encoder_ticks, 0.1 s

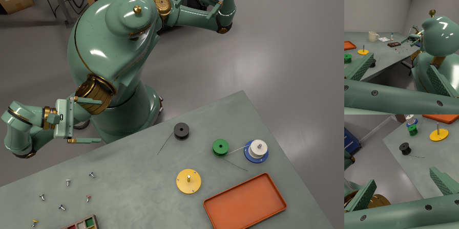R joints 153 132 -47 140 -64 107 -23, 288 -332 167, 69 52 -50, 47 -85 -23, 110. L joints 88 28 6 130 -86 96 -20, 404 131 264, -11 -99 -7, -99 11 5, 110. Torso joints 34. Camera 689 -535 908, -24 39 -89, 89 45 -4
3789,3549,1510,3639,1319,3266,1787,110,3054,2367,2114,3522,1068,3135,1825,110,34

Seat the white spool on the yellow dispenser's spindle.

3788,3549,1508,3640,1319,3265,1787,110,3053,2368,2113,3522,1068,3135,1823,110,34
